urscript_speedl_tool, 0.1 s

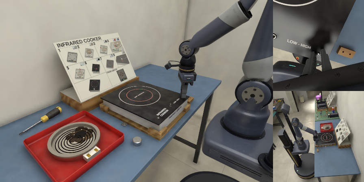R 226 387 728, 1 100 -1, 4 0 100, 15. Base. Camera 466, 0 45 89, 100 0 0

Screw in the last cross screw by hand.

speedl(in_tool([-0.002, -0.005, 0.003, -0.02, -0.02, -2.23]), a=5)
rq_move(221)
set_base([0.000, 0.000, 0.00])
